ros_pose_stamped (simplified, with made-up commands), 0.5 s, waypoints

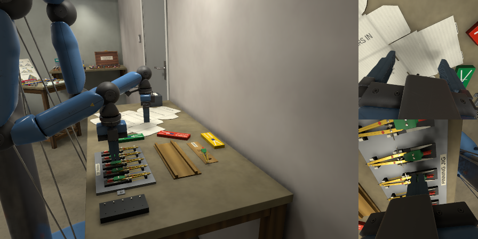R 288 -141 53, 0 0 -100, -98 -20 0, 3. L 400 287 57, 0 0 -100, 0 -100 0, 94. Base. Camera 420 -941 441, 11 94 -31, 99 -13 -2
right_pose: {position: {x: 0.2883, y: -0.1410, z: 0.0528}, orientation: {x: -0.775, y: 0.632, z: 0.000, w: 0.003}}
right_gripper: {position: 0.0031}
left_pose: {position: {x: 0.3995, y: 0.2865, z: 0.0573}, orientation: {x: -1.000, y: 0.000, z: 0.000, w: 0.000}}
left_gripper: {position: 0.0940}
base: {forward: 0.0000, left: 0.0000, turn_left: 0.000}

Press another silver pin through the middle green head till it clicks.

right_pose: {position: {x: 0.2888, y: -0.1406, z: 0.0446}, orientation: {x: -0.775, y: 0.632, z: 0.000, w: 0.002}}
right_gripper: {position: 0.0002}
left_pose: {position: {x: 0.3997, y: 0.2865, z: 0.0572}, orientation: {x: -1.000, y: 0.000, z: 0.000, w: 0.000}}
